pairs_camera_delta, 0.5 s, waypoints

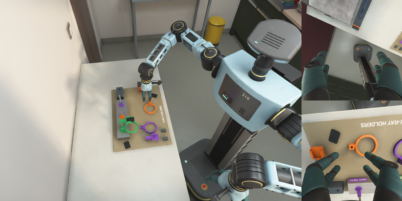R -27 -32 1275, 0 62 79, 8 78 -62, 58, tips 19 -37 131, 19 37 131, -19 37 131, -19 -37 131. L 245 308 663, 0 62 79, -52 -67 53, 112, tips 19 66 131, 19 -66 131, -19 -66 131, -19 66 131. Base. Camera 1066, 0 -62 -78

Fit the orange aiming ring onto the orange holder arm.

R: position x=+3 y=+13 z=+20 rotation rx=+0.1 ry=+0.4 rz=+0.9 grip=+1 thumb thumb_x=+0 thumb_y=+0 thumb_z=+0 index index_x=+0 index_y=+0 index_z=+0 middle middle_x=+0 middle_y=+0 middle_z=+0 ring ring_x=+0 ring_y=+0 ring_z=+0 | L: position x=+0 y=+0 z=+0 | base forward=+1 left=+0 turn_left=+0.0
